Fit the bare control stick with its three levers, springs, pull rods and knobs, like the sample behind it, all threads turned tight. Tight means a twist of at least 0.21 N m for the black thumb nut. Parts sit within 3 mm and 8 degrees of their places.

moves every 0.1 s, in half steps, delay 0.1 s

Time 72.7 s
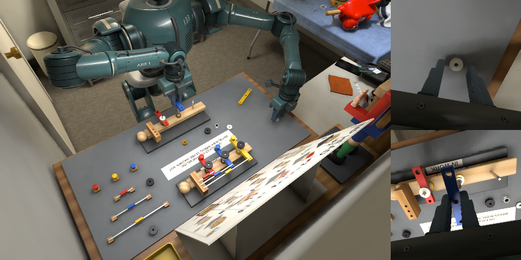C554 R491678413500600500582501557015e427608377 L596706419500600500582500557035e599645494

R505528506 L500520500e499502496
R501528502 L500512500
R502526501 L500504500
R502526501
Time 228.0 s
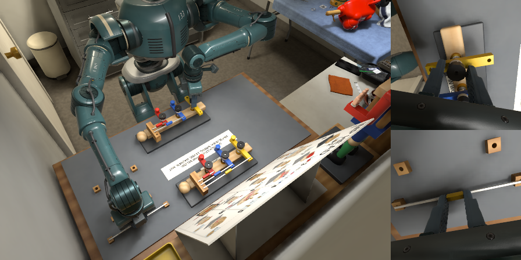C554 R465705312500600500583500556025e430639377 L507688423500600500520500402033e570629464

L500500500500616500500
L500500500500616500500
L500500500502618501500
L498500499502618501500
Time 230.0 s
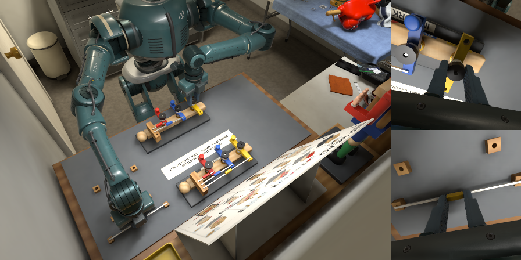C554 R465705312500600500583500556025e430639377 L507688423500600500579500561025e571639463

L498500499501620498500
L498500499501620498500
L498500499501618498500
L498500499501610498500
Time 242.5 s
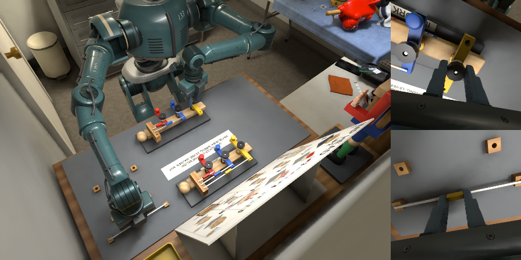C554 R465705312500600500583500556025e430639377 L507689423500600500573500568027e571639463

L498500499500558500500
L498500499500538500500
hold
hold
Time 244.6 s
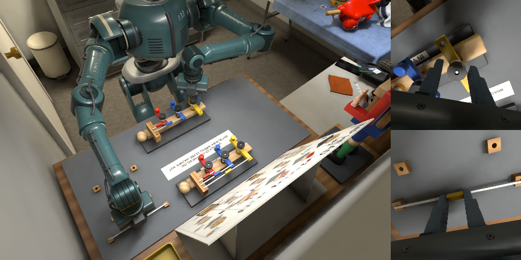C554 R465705312500600500583500556025e430639377 L507689423500600500599500487039e570640463

R503446511 L512454508500494500500
R512430531 L534448525500484500500
R519428554 L555454539500472500500
R526432568e451448510 L569464548500464500500
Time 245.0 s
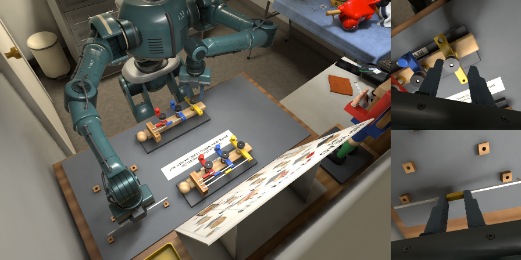C554 R466695315500600500583500556025e425633378 L510680425500600500600500492039e573636466

R526444579e457452510 L574470551500458500500
R530456586 L576474554501456498500
R531464591 L574474553501456498500e547484581
R533470591 L574474553502456501500e541486585
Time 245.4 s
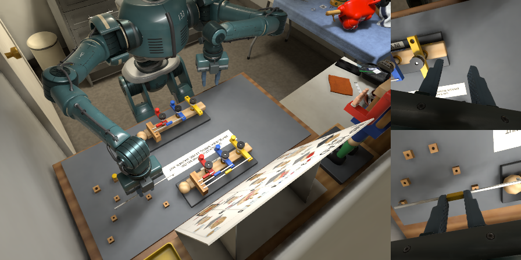C554 R472683331500600499583501556025e415623380 L525673436500600499598500522039e584633481

R535474594 L572474551502460501500e536480590
R535478594 L567478547500466500500e526472589
R533482593 L554482537501472498500e518478572
R533488593 L539486529501482498500
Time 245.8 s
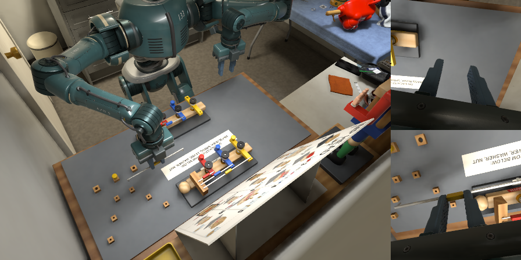C554 R479677351500600499583501556025e411619382 L541667447500600500587501549039e592628500

R534494596 L524492518502490501500
R536496596 L510496507
R536500596502500501500e524480503
R535502594e530478505 L501500498
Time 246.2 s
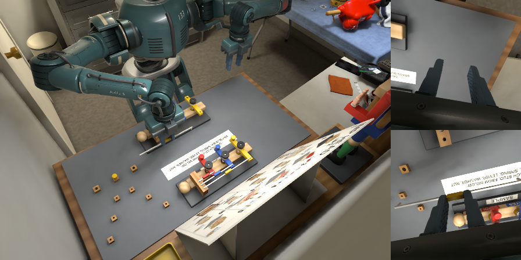C554 R487675371500600499583501556025e413615383 L546665451499600500582500557039e594628507

R531504591e532482503
R531508584e535486502
R524514566e531492501
R516522544e523500499
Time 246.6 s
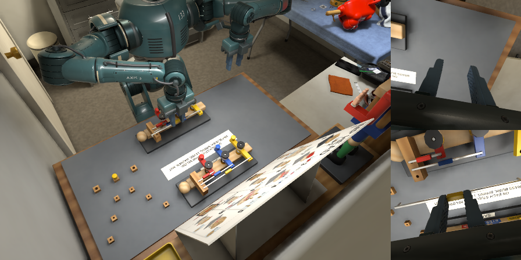C554 R494676390500600499583501556025e420611384 L547665451500600500582500557039e594628507

R508520523e513502498
R503510509
hold
hold
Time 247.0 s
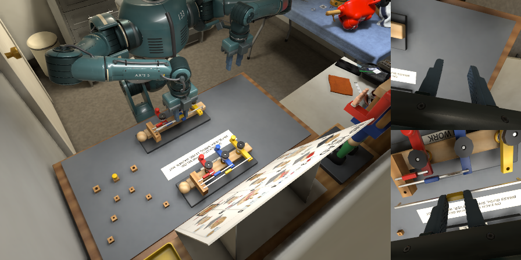C554 R496680397500600500583500556025e423611384 L547665451500600500582500557039e594627507

hold
R498502499
R498506501
R497508503
R496510505
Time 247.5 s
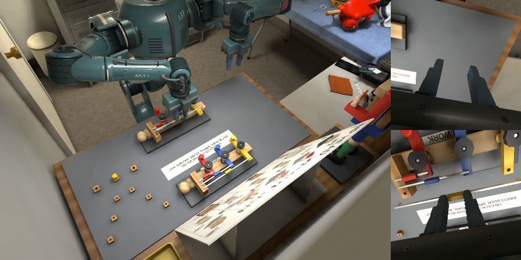C554 R496680397500600500583500556025e423611383 L547665451500600500582500557039e594627507

R494510505
R494510505
R497510503
R499512504500498500500
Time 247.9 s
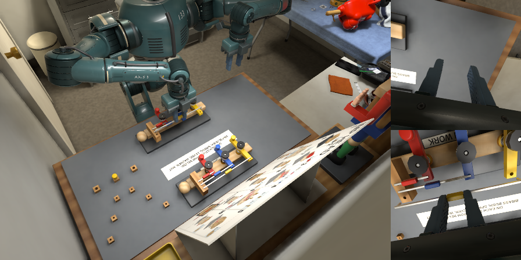C554 R495682398500600500583500556025e423612383 L547665451500600500582500557039e594627507

R499512502
R500510500
R500510500
R500512500
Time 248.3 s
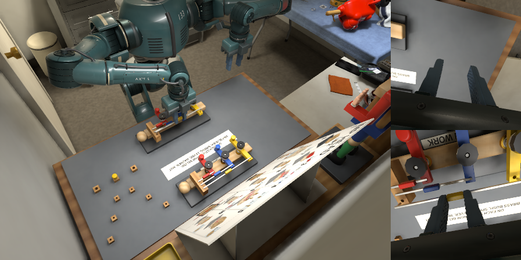C554 R495685398500600500582500557025e423613383 L547665451500600500582500557039e594627507

R500512500
R500512500
R500512500
R500512500
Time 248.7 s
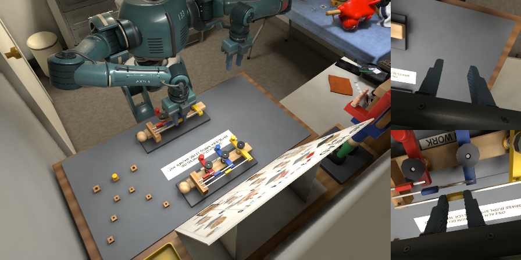C554 R495687398500600500582500557025e424614382 L547665451500600500582500557039e594627507

R500510500
hold
hold
R500502500500500500513
hold
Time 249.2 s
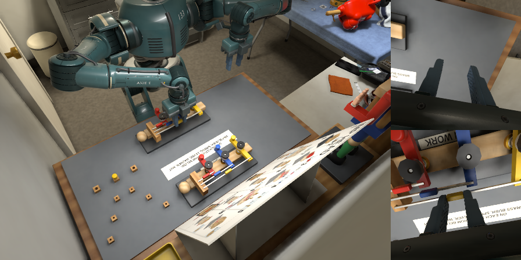C554 R495689398500600500582500557025e424615382 L547665451500600500582500557039e594627507

hold
R498502499
R498494499
R498474499
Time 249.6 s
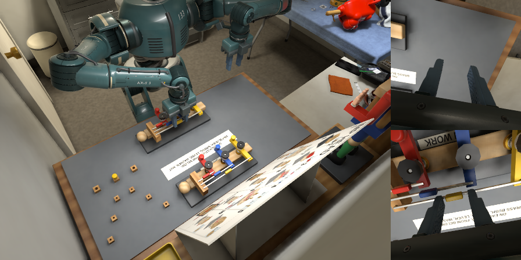C554 R495689398500600500582500557038e424615382 L547665451500600500582500557039e594627507

R490456491
R469456472e452486508
R445468452e431498508
R430486439e419514507
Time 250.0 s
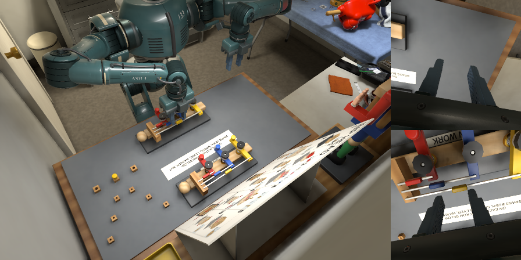C554 R492682396500600500582500557038e419613383 L547665451500600500582500557039e594628507

R424502433e416526508
R423510431500500500500e419530511
R424514431e425532515
R426520434e435532516
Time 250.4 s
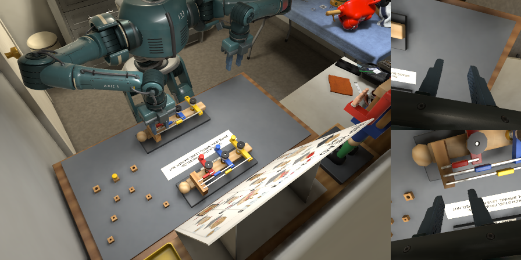C554 R476681382500600500582500557038e401618385 L547665451500600500582500557039e594628507

R426526434e440534518
R426528434e449530518
R426530434
R428530435
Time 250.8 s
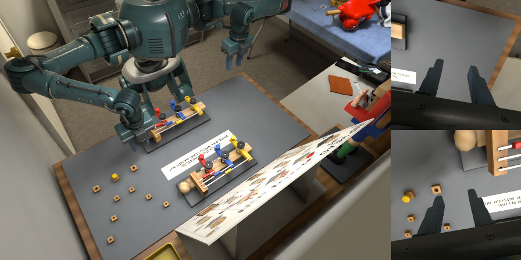C554 R462685370500600500582499557038e388625389 L547665451500600500582500557039e594628507

R429534437
R432534440
R445534452
R464532468
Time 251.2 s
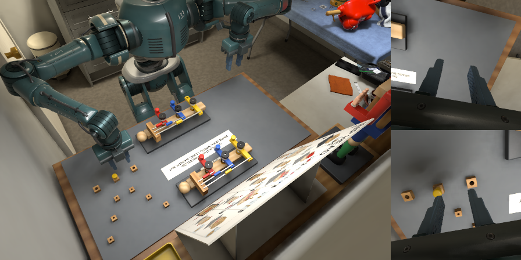C554 R445693355500600500582499557038e380631392 L547665451500600500582500557039e594628507

R480528482
R492514491
hold
hold
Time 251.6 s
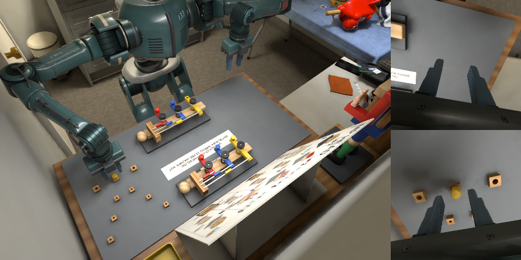C554 R439699350500600500582500557038e379633393 L547665451500600500582500557039e594628507

hold
hold
R500512500
R502522501
R502526501
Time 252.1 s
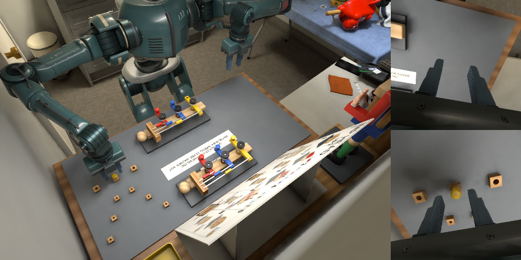C554 R439700350500600500582500557038e379633393 L547665451500600500582500557039e594628507

R500522500
R500518500
R500512500
hold
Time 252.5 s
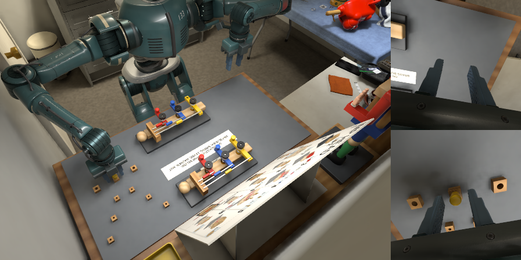C554 R439704350500600500582500557038e379634393 L547665451500600500582500557039e594628507

hold
R500500500
hold
R500500500500500500462
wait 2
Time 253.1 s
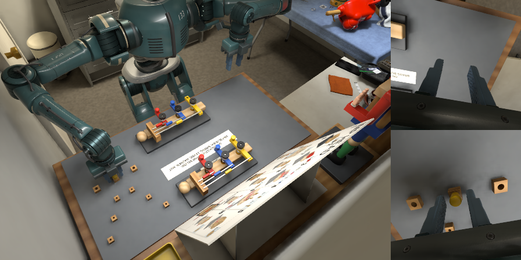C554 R439705350500600500582500557028e379634392 L547665451500600500582500557039e594628507

hold
hold
hold
R500496500
R500480500
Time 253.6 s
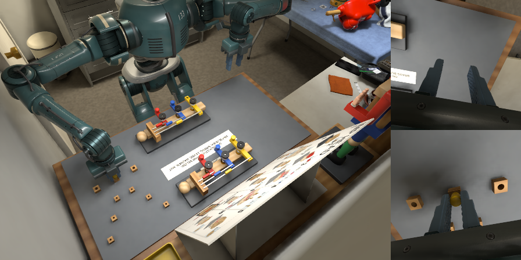C554 R439705350500600500582500557016e379634392 L547665451500600500582500557039e594628507

R503458505
R521444527
R540442554
R556444571
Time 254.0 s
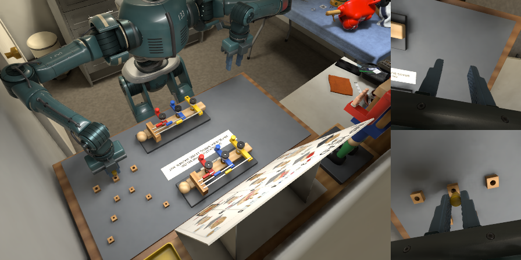C554 R441697352500600500582500557016e379633393 L546665451500600500582500557039e594628507

R560450579
R562454579
R561454581
R563454582e538462484
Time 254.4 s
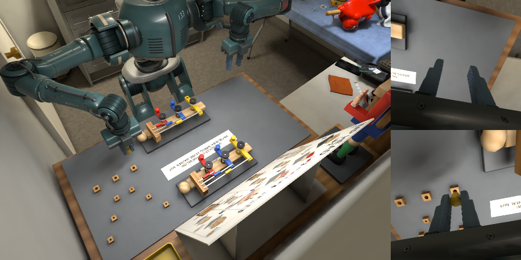C554 R453686368500600499582500557016e382629391 L547665451500600500582500557039e594628507

R563456582e546454485
R563464582
R567474585
R568486585
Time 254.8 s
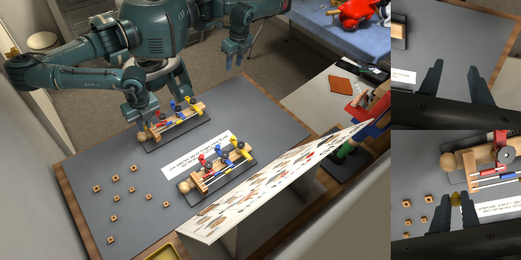C554 R467677385500600499582501557016e392621388 L547665451500600500582500557039e594628507

R570494588
R568500587e588460491
R568504587e595460497
R569502590e601464503
